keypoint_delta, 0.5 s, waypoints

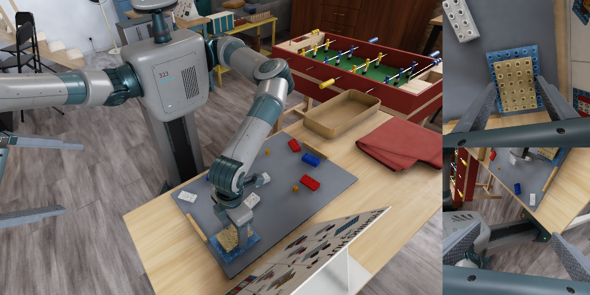R -348 346 341, 35 67 65, -39 74 -55, 128. L -27 685 397, 0 100 0, 56 0 -83, 73. Camera 732, -6 65 75, 100 10 0

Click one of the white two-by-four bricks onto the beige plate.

R500500500 L525467554445500480556500520
